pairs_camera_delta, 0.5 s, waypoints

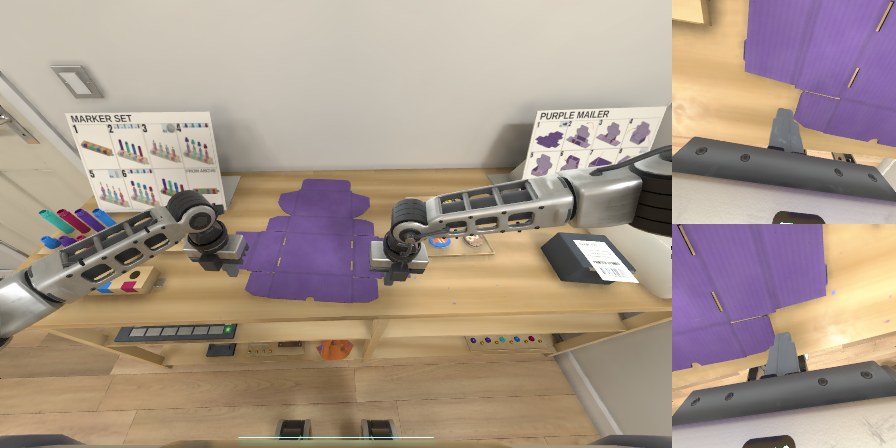R 126 134 537, 0 66 75, 100 4 -4, 0. L -254 117 552, 0 66 75, 100 5 -4, 0. Base. Head 0 49. Camera 1342, 0 -66 -75

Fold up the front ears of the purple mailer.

R: position x=-5 y=+23 z=+27 rotation rx=+0.5 ry=+0.3 rz=+0.4 | L: position x=+4 y=+23 z=+28 rotation rx=+0.0 ry=+0.1 rz=-0.1 | base forward=+0 left=+0 turn_left=+0.0
